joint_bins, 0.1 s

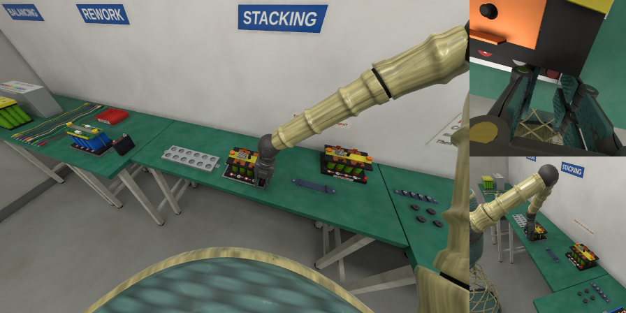R joints 128 17 37 122 -71 -41 90, 585 -38 39, 1 0 -100, -19 -98 0, 27. Torso joints 592. Camera 131 13 643, 70 12 -70, 17 -99 0

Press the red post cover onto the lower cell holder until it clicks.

128 128 128 128 128 128 128 61 128
